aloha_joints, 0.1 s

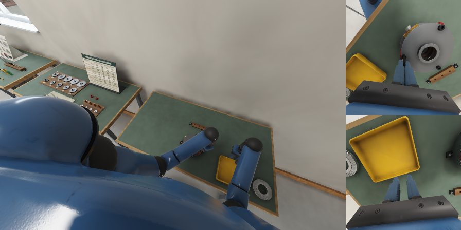R joints 6 3 103 0 -106 0, 451 -258 978, 0 0 -100, 11 99 0, 22. L joints -38 13 92 0 -104 -14, 425 -52 984, 2 -1 -100, 78 62 1, 6. Torso joints 844. Base. Camera 96 29 1759, 53 23 -82, 40 -92 0
[-0.661, 0.219, 1.611, -0.003, -1.809, -0.238, 0.06, 0.111, 0.057, 1.797, -0.003, -1.852, -0.003, 0.23, 0.844, 0.000, 0.000, 0.000]

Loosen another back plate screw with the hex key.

[-0.651, 0.219, 1.610, -0.011, -1.812, 0.186, 0.00, 0.111, 0.057, 1.797, -0.003, -1.852, -0.003, 0.23, 0.844, 0.000, 0.000, 0.000]
